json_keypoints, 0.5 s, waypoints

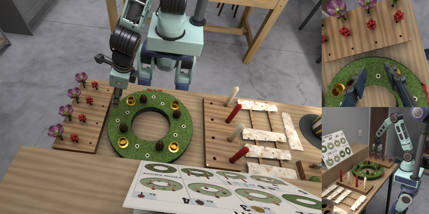R 427 -171 104, 1 -21 -98, -100 -2 0, 46. Base. Camera 853 7 716, -56 0 -83, -11 99 7
{"arm": {"points": [425.9, -146.6, 221.9, 459.7, -170.5, 104.6, 394.0, -172.0, 104.4]}, "base": [0.0, 0.0, 0.000]}

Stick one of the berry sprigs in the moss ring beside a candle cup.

{"arm": {"points": [321.4, -283.4, 197.7, 354.1, -308.1, 80.2, 288.3, -308.4, 80.4]}}
